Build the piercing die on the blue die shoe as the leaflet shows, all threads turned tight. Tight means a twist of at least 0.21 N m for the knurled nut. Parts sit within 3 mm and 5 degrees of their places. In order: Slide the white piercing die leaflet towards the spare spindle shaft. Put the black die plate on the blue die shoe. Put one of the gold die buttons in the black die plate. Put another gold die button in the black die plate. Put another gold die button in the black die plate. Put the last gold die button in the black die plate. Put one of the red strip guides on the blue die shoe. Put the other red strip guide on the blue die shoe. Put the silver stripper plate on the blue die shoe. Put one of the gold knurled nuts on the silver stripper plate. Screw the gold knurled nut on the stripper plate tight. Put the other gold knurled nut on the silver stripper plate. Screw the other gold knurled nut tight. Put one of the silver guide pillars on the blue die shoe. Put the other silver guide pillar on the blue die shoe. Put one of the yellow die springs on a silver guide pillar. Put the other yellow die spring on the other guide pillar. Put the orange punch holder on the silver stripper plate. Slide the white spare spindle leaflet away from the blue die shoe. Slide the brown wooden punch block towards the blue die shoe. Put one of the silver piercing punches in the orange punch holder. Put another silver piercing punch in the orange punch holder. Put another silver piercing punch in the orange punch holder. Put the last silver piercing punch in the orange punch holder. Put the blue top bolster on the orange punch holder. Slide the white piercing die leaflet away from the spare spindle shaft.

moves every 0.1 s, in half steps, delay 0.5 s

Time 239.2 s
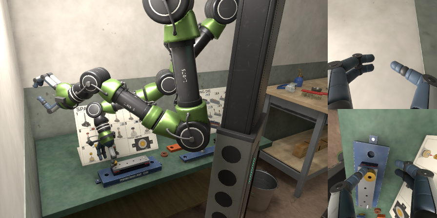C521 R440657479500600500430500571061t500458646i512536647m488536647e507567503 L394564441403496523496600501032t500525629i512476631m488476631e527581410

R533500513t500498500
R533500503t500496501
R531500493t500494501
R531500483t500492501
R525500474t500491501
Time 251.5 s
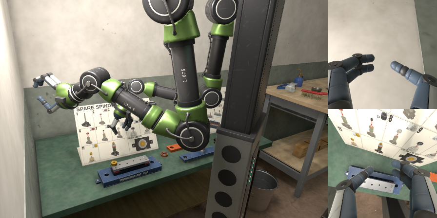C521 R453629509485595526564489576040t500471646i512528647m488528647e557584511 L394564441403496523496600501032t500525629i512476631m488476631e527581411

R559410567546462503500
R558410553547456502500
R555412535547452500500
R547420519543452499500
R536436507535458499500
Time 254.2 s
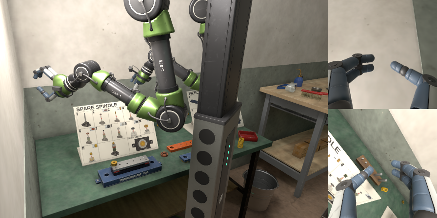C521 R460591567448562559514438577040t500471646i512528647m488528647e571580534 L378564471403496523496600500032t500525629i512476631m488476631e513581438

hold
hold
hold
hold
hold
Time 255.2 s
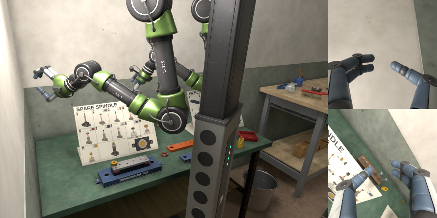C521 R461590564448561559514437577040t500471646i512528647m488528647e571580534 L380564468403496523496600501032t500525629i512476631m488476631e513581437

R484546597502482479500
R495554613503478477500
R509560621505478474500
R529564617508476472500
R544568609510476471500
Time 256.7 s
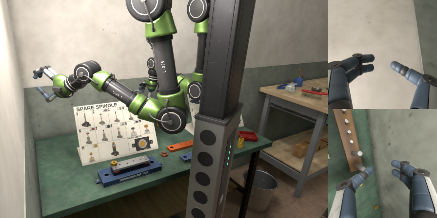C521 R474619609457576548460436566040t500471646i512528647m488528647e550583533 L380564469403496524496600501032t500525629i512476631m488476631e512581437

R594576539498444460500
R589570543496442462500
R581560552494440464500
R576554560493438467500
R574544568490436471500
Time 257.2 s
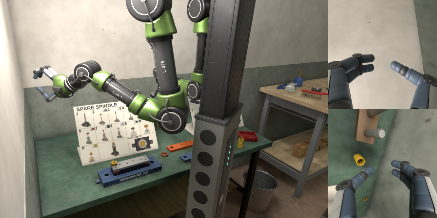C521 R494638618467585541428449547040t500471646i512528647m488528647e549584533 L380564469403496523496600501032t500525629i512476631m488476631e512581437

R575536576488436474500
R578528588489434476500
R580520598491434475500
R583512603491436477500
R586504606493440479500
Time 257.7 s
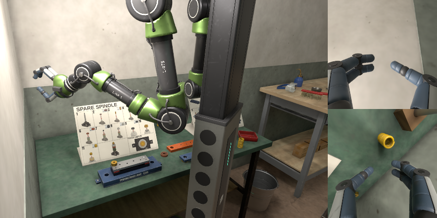C521 R512652628476594525405472512040t500471646i512528647m488528647e545584539 L380564469403496524496600501032t500525629i512476631m488476631e512581437

R588498606496444480500
R590494606498448482500
R589494604500452482500
R587498600501456484500
R566512578501466487500
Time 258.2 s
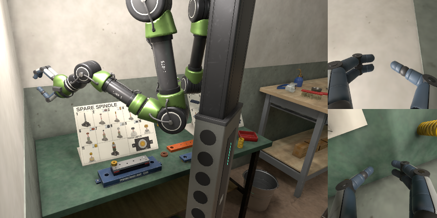C521 R528659645485599506406487469040t500471646i512528647m488528647e541582555 L380564469403496524496600501032t500525629i512476631m488476631e512581437

R543526550502478491500
R520524524503488495500
hold
hold
R500498498
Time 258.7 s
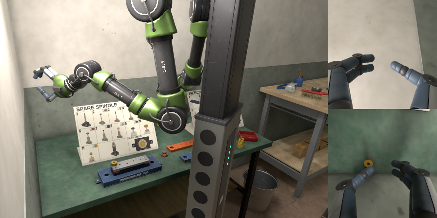C521 R548659666496600499422496437040t500471646i512528647m488528647e543576574 L380564469403496524496600501032t500525629i512476631m488476631e513581437

hold
hold
hold
hold
hold
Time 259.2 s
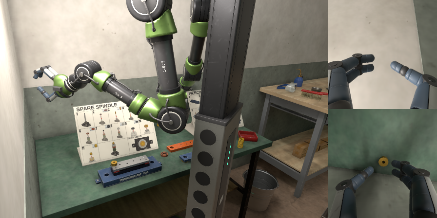C521 R553663673500600499429500430040t500471646i512528647m488528647e544573582 L380564469403496523496600501032t500525629i512476631m488476631e513581437

R499498496
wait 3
R501514496
R503530493502500502500
R503542493
R503544495
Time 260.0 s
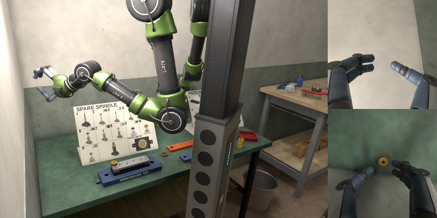C521 R553663673500600499429500430040t500471646i512528647m488528647e544573581 L380564469403496523496600501032t500525629i512476631m488476631e513581437

R501536496
R501528496
hold
hold
R502500498
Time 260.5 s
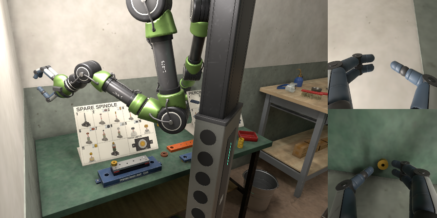C521 R553668672500600500429500430040t500471646i512528647m488528647e544572583 L380564469403496523496600501032t500525629i512476631m488476631e513581437

hold
Rt500506500i500495500m500494500
hold
Rt500506500i500495500m500494500
Rt500506500i500495500m500494500
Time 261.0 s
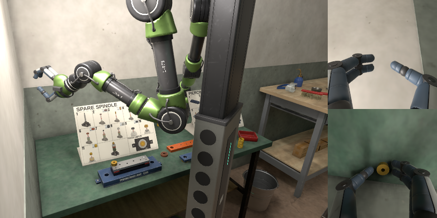C521 R553673672500600500429500430040t500471646i512528647m488528647e544570587 L380564469403496523496600501032t500525629i512476631m488476631e513581437

Rt500506500i500495500m500494500
Rt500506500i500495500m500494500
Rt500501500i500495500m500497500
Rt500502499i500499500m500498499
Rt500506498i500498499m500495498
R500498498t500509497i500496499m500493498
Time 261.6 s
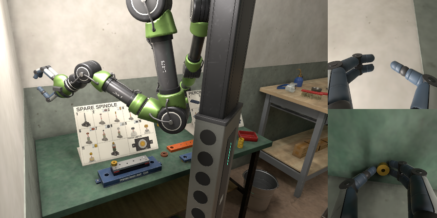C521 R554673672500600500429500430026t500479646i512522647m488521647e544569588 L380564469403496523496600501032t500525629i512476631m488476631e513581437

Rt500511496i500494498m500492497
hold
Rt500509497
Ri500493498m500491497
hold
hold
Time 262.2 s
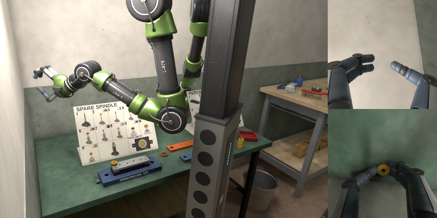C521 R554673672500600500429500430019t500482646i512519647m488518647e544569588 L380564469403496523496600501032t500525629i512476631m488476631e513581437

R502480498
R501460496
R494430481497496497500
R482408461492490493500
R467400433490482492500
R455404413486476493500
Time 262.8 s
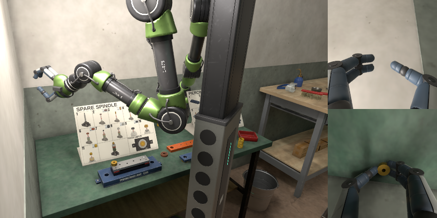C521 R553673672500600500429500430019t500483645i512519647m488519647e544569588 L380564469403496523496600501032t500525629i512476631m488476631e513581437

R448412399486474493500
R445416395484472493500
R444422391485470495500
R444424389485468497500
R443426387485466499500
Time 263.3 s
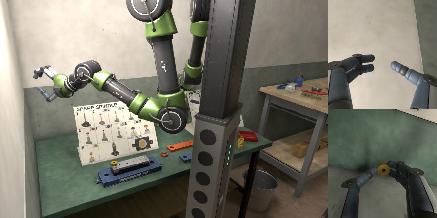C521 R550658666503600497433500426019t500483645i512519647m488518647e543576574 L380564469403496523496600501032t500525629i512476631m488476631e513581437

R443428387485466499500
R443430387485464499500
R443430385486462501500
R445432385486460501500
R445434385486458503500
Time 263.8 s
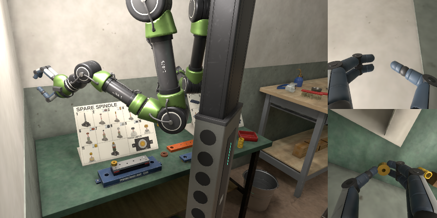C521 R538641644509599489450495414019t500483645i512519647m488518647e543582553 L380564469403496523496600501032t500525629i512476631m488476631e513581437

R443436383486456503500
R441440384487454505500
R440444382487452505500
R438448380487450505500
R437454378487448505500
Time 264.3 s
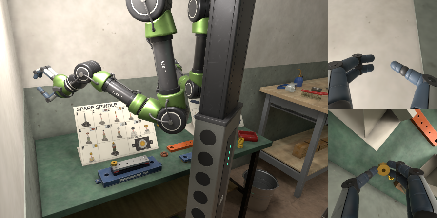C521 R526627621513598483475487404019t500483645i512519647m488518647e546584536 L380564469403496523496600501032t500525629i512476631m488476631e512581437

R435458377487444507500
R437466376487442507500
R437472374488440509500
R438482372488438509500
R440490370490438508500
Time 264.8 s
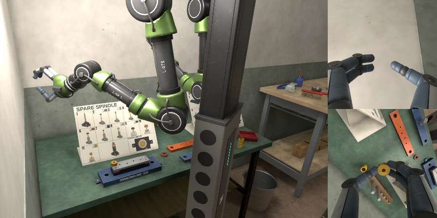C521 R513614597517597480508479403019t500483645i512519647m488518647e554583526 L380564468403496523496600501032t500525629i512476631m488476631e512581437

R441500367490438508500
R443510367490438508500
R447520366491440508500
R451530365492440510500
R457540366494442511500
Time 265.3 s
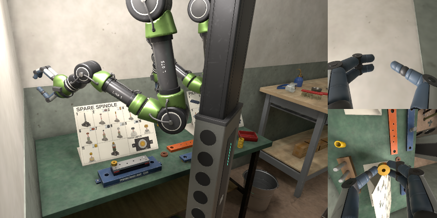C521 R500608572521596482549474417019t500483645i512519647m488518647e564581525 L380564468403496523496600501032t500525629i512476631m488476631e512581437

R464548367495442513500
R470558367497444515500
R475566370499444515500
R479574374499446516500
R486580378500446518500
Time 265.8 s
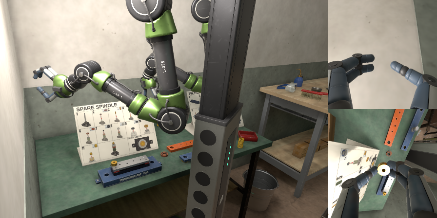C521 R488611545523596487581474447019t500483645i512519647m488518647e571580534 L380564468403496523496600501032t500525629i512476631m488476631e512581437

R494586383500446520500
R501592387499448523500t500508498i500492497
R507602396498450521500
R512606410498454519500
R513600434497466515500
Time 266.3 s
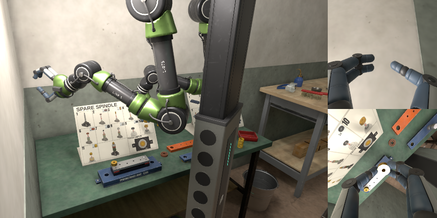C521 R481624519517598496597482483019t500483645i512519647m488518647e570580545 L380564468403496523496600501032t500525629i512476631m488476631e512581437

R510584461498478511500
R506554482t500509497i500494498m500493498
R503528493
hold
R502502498498500500500
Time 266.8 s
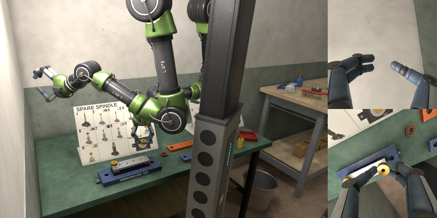C521 R481643498504600501598496518019t500482646i512518646m488518647e566580552 L380564468403496523496600501032t500525629i512476631m488476631e512581437

hold
hold
R502504500498500502500
R502508502
R504512501498500502500
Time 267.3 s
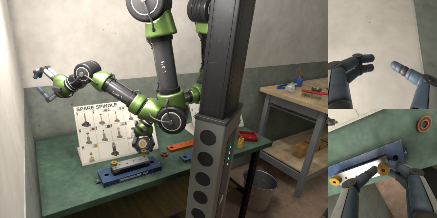C521 R482652495501600500597499525019t500482646i512518646m488518647e564581553 L380564468403496523496600501032t500525629i512476631m488476631e512581437

R502512502
R502512500
R500510500
R500510498
R502510500
R502508500
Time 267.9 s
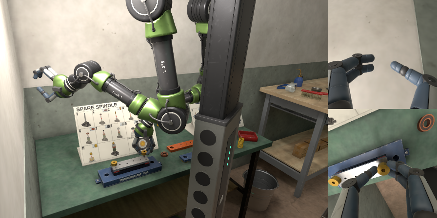C521 R482654495500600499597500525019t500482646i512518646m488518647e564581553 L380564468403496523496600501032t500525629i512476631m488476631e512581437

hold
hold
Rt500507497i500495498m500494498
Rt500502499i500498499m500498499
Rt500499500i500501500m500501500
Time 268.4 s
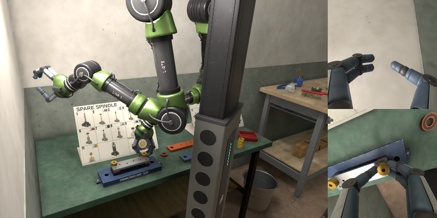C521 R482656495500600499597501525019t500482646i512518646m488518647e564581553 L380564468403496523496600501032t500525629i512476631m488476631e512581437

Rt500498500i500502500m500502500
Rt500497500i500503500m500503500
Rt500496500i500504500m500504500
Rt500488500i500512500m500511500
Rt500484500i500515501m500514500
Rt500488500i500510501
Ri500505500
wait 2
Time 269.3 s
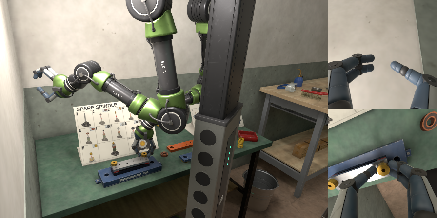C521 R482657495500600499597501525028t500477646i512523646m488523647e564581553 L380564468403496523496600501032t500525629i512476631m488476631e512581437

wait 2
R511498512
R520496524502500500500
R529496529
R532498526
R531498522
R532500518
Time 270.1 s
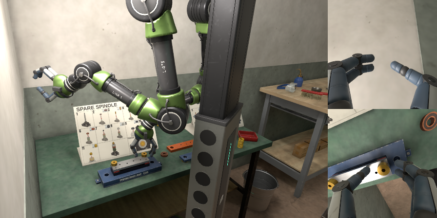C521 R482657495500600499597501525054t500464646i512535647m488535647e564581553 L380564468403496523496600501032t500525629i512476631m488476631e512581437

R533500513
R537502509t500504499
R536502498t500507499
R538502488t500510499
R533500475t500513499
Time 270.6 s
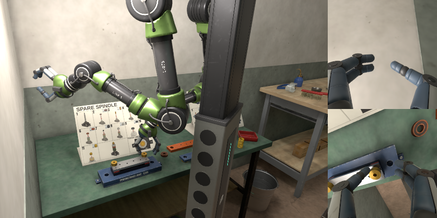C521 R487656499500600500597500525056t500462646i512535647m488535647e569579556 L380564468403496523496600501032t500525629i512476631m488476631e512581437

R529500461t500514499
R514498450t500509499
R499498455
R486500464t500499500
R479500476t500496501
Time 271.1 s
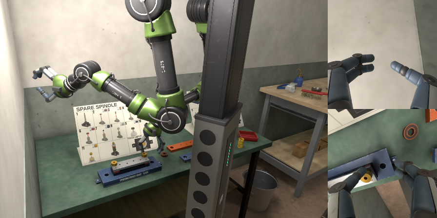C521 R492656502499600501597500523063t500455646i512535647m488535647e571577561 L379564469403496524496600501032t500525629i512476631m488476631e512581437

R472500485t500494501
R469500496t500492502
R466500505t500489502
R468500515t500488502
R475502528t500490501
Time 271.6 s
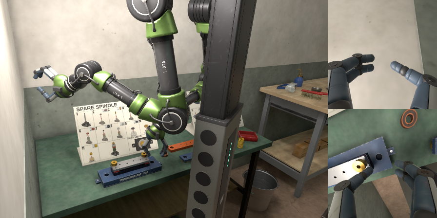C521 R495656494500600500597500525047t500471644i512535647m488535647e567578562 L380564468403496523496600501032t500525629i512476631m488476631e513581437

R482502532t500495500
R495500534t500499499
R505500532t500502499
R516500527t500504500
R523500522t500505500
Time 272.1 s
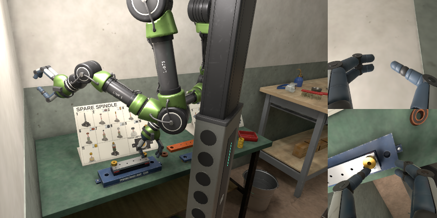C521 R489656493500600500597500526055t500463646i512535647m488535647e565580557 L380564468403496523496600501032t500525629i512476631m488476631e513581437

R530500514t500507500
R534500507t500509499
R538502496t500511499
R537500484t500514499
R534500468t500516499
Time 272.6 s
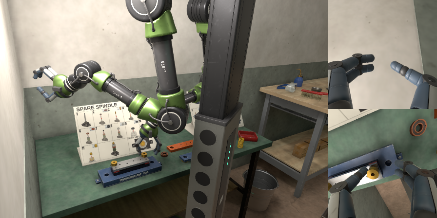C521 R488656499500600500597500525060t500458646i512535647m488535647e569579557 L380564469403496523496600501032t500525629i512476631m488476631e512581437

R523498456t500512499
R508498453
R494500460
R484500471t500495501
R475500481t500493501
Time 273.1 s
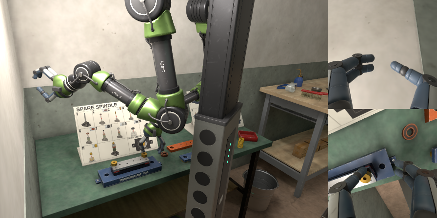C521 R493657502500600500597500523059t500459646i512535647m488535647e571577562 L379564469403496524496600501032t500525629i512476631m488476631e513581437

R471500490t500492501
R467500499t500490501
R467500509t500488501
R470500521t500489501
R478500529t500493500
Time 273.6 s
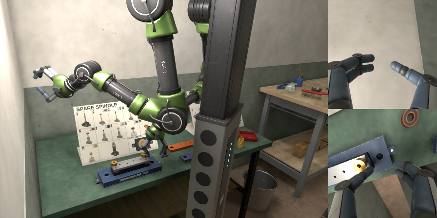C521 R495656494500600500597500525047t500471645i512535647m488536647e566578561 L380564468403496523496600501032t500525629i512476631m488476631e513581437

R489500533
R501500533t500502500
R511500530t500505500
R520500524t500505500
R525500521t500506500
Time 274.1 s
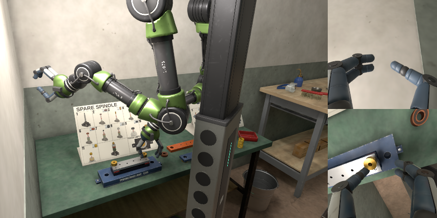C521 R489656493500600500597500525058t500460646i512535647m488536647e565580557 L380564468403496523496600501032t500525629i512476631m488476631e512581437

R531500512t500508499
R538502504t500510499
R539502490t500512499
R538500478t500515499
R529500463t500516499
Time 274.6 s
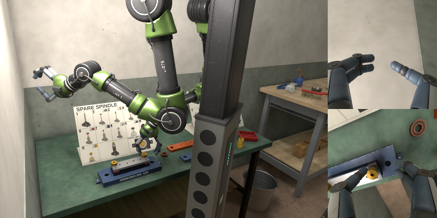C521 R488656500500600499597500525060t500458646i512535647m488536647e569578557 L380564469403496523496600501032t500525629i512476631m488476631e512581437

R516498452t500510499
R501498457
R491500465t500499500
R480500476t500495501
R474500485t500492501
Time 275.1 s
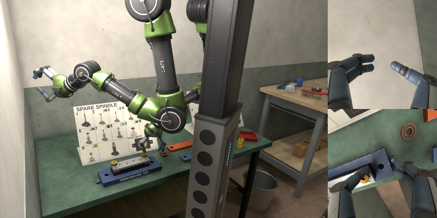C521 R494657502500600501597500523056t500462645i512535647m488536647e571577562 L379564469403496524496600501032t500525629i512476631m488476631e513581437

R470500494t500491501
R468500503t500489501
R468500513t500488501
R472500524t500489501
R480500533
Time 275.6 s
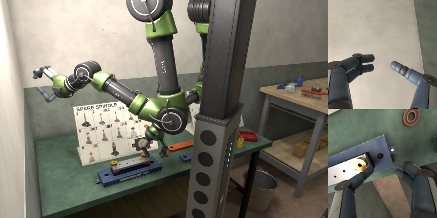C521 R494657493500600500597500525047t500471644i512535647m488536647e566578561 L380564468403496523496600501032t500525629i512476631m488476631e513581437

R493500534t500498500
R505500532t500504500
R514500528t500505500
R521500522t500506500
R528500518t500507499
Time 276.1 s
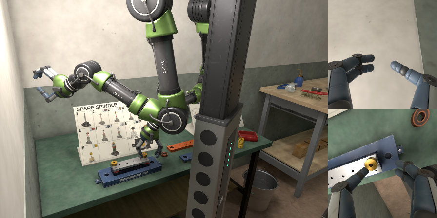C521 R488657494500600500597500525059t500460646i512535647m488536647e565580557 L380564468403496523496600501032t500525629i512476631m488476631e512581437

R535502509t500508499
R538502498t500511499
R537502484t500514499
R535500472t500516499
R526498458t500515499
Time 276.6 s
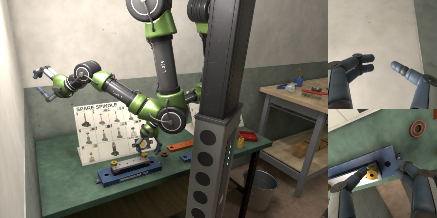C521 R488657500500600499597500525061t500457646i512535647m488536647e570578558 L380564468403496523496600501032t500525629i512476631m488476631e512581437

R512498452
R504500469
Rt500496500
Rt500493501
Rt500493501
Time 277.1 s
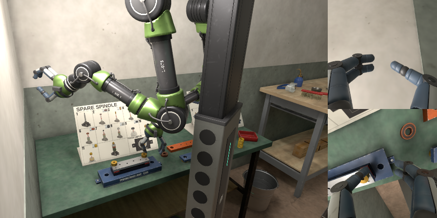C521 R494657502500600500597500522053t500465645i512535647m488536647e571577562 L379564470403496524496600501032t500525629i512476631m488476631e513581437

Rt500492501
Rt500491501
R495500495t500490501
R487500486t500490501
R478500482t500489501
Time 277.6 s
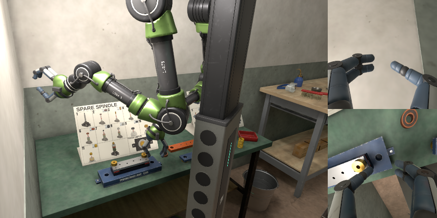C521 R496657495500600500597500525047t500471645i512535647m488536647e567578562 L380564468403496523496600501032t500525629i512476631m488476631e513581437

R470500484
R466500493t500488501
R464500504t500489500
R468500513
R474500522t500498500
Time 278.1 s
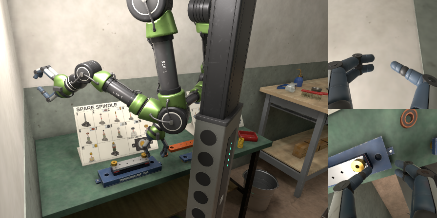C521 R496657495500600500597500525050t500468645i512535647m488536647e567578562 L380564468403496523496600501032t500525629i512476631m488476631e513581437

R483500526t500505500
R492500528t500507500
R502498530t500506500
R512500528t500505500
R522500526t500505500
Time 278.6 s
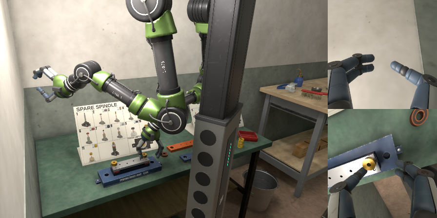C521 R489657493500600500597500525062t500456646i512535647m488536647e565580557 L379564468403496523496600501032t500525629i512476631m488476631e512581437

R531502520t500506499
R535502511t500508499
R538500498t500510499
R537500484t500512499
R535500470t500514499
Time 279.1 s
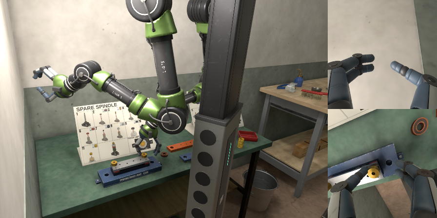C521 R487657499500600499597500525059t500459646i512535647m488536647e569579557 L380564468403496523496600501032t500525629i512476631m488476631e512581437

R524498458t500511499
R511498455t500504499
R498500462t500499500
R487502470t500495501
R479500478t500493501
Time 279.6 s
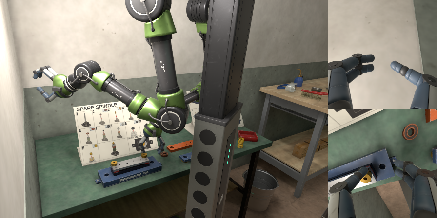C521 R493657502500600500597500523058t500460646i512535647m488536647e571577561 L379564469403496524496600501032t500525629i512476631m488476631e513581437

R473500487t500492501
R469500496t500490501
R464500506t500489501
R469500517t500489501
R475502528t500492501
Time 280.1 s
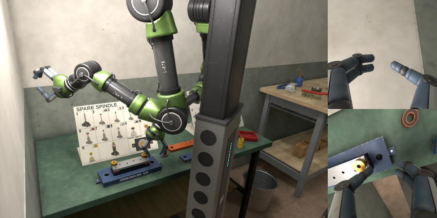C521 R495657494500600500597500525047t500471644i512535647m488536647e566578561 L380564468403496523496600501032t500525629i512476631m488476631e513581437

R484500532
R497500533t500502500
R507498531t500505500
R518500527
R525500521t500506499
